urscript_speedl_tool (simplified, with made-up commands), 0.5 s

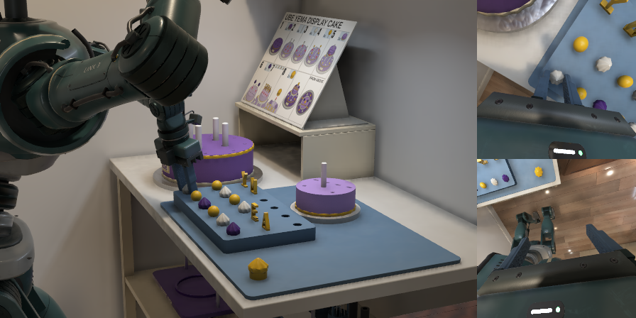R -102 182 1153, 0 100 0, 36 0 -93, 110. L -122 505 1668, 18 97 19, 69 1 -72, 26. Base. Camera 557, 0 26 97, 100 1 0

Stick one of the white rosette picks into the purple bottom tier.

right: speedl(in_tool([0.000, 0.000, 0.000, 0.00, 0.00, 0.00]), a=5)
right: rq_move(0)
left: speedl(in_tool([0.013, -0.002, -0.044, 0.00, 0.00, 0.00]), a=5)
left: rq_move(254)
set_base([0.000, 0.000, 0.000])
